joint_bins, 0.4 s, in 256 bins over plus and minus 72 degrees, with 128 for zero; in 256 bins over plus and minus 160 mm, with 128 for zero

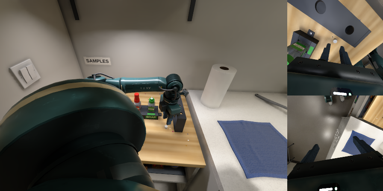R joints 123 33 -95 101 -60 97 -111, 402 -111 1240, 0 0 -100, 0 100 0, 110. L joints 23 68 -29 112 -110 94 18, 380 376 950, -1 1 -100, -23 -97 -1, 30. Torso joints 478. Base. Head 60 38. Camera 73 75 1419, 40 68 -61, 87 -50 0

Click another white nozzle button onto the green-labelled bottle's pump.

128 128 128 128 128 128 128 255 128 125 126 126 125 127 127 70 128 128 128 128 128 128
